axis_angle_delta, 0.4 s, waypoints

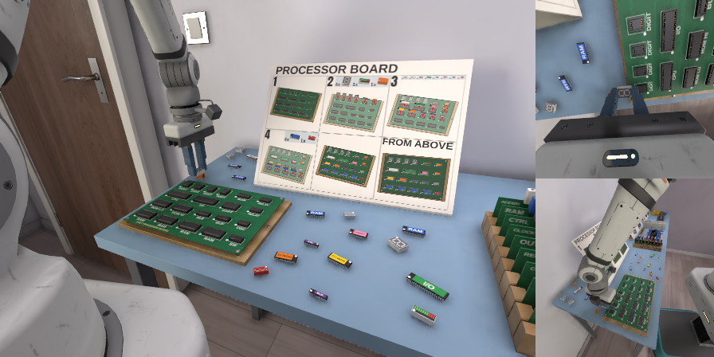R 580 88 51, 0 0 -100, -95 33 0, 24. Base. Camera -12 -221 324, 88 20 -44, 19 -98 -6

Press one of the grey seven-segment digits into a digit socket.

position: -3.0 1.8 -0.4; rotation: 0.07 0.05 1.00 4.3; gripper: 0.0
